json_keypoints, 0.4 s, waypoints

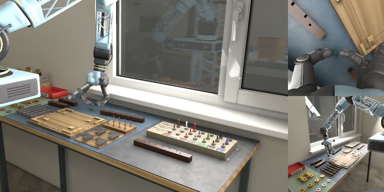R 632 76 37, -29 1 -96, -74 64 22, 15, tips 0 -20 158, 30 125 157, 0 18 160, -30 125 157. Camera -449 -945 509, 80 53 -27, 55 -83 2
{"arm": {"points": [666.1, 74.8, 151.8, 644.8, 64.5, 32.9, 619.1, 86.7, 40.7], "thumb": [0.0, -20.2, 158.0], "index": [30.3, 124.8, 156.7], "middle": [0.0, 17.9, 160.3], "ring": [-30.3, 124.8, 156.9]}}

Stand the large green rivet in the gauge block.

{"arm": {"points": [667.8, 78.4, 118.8, 646.2, 68.2, -0.1, 620.7, 90.6, 7.7], "thumb": [0.0, -20.1, 158.0], "index": [30.3, 124.9, 156.6], "middle": [0.0, 18.4, 160.2], "ring": [-30.3, 124.9, 157.0]}}
